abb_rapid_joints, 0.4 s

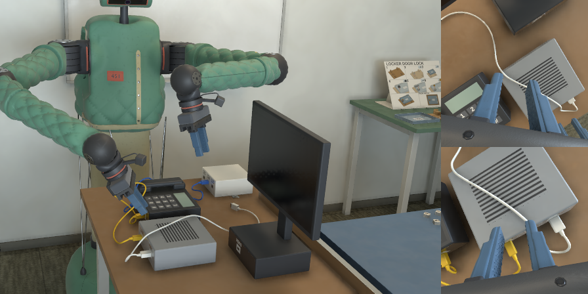R joints 91 26 -101 66 -57 59 -49, 996 -41 146, 3 55 -83, 98 -17 -8, 27. L joints 96 28 -90 81 -101 98 101, 938 138 290, 16 23 -96, 77 -64 -3, 29. Torso joints 639. Base. Camera 2467 -238 828, -91 26 -32, 25 97 5
T_ROB_R: MoveAbsJ [91.1,25.6,-101.4,66.1,-56.9,58.8,-49.1], vmax, fine, tool0;
T_ROB_R: g_MoveTo 26.9;
T_ROB_L: MoveAbsJ [96.5,28.2,-90.1,81.1,-100.9,98.5,101.3], vmax, fine, tool0;
T_ROB_L: g_MoveTo 29.0;
Set_torso [638.8];
Set_base [0.0,0.0,0.0];

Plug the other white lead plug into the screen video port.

T_ROB_R: MoveAbsJ [96.7,23.9,-108.3,76.8,-62.4,52.1,-27.0], vmax, fine, tool0;
T_ROB_L: MoveAbsJ [101.1,29.9,-90.2,81.4,-85.1,103.2,115.5], vmax, fine, tool0;
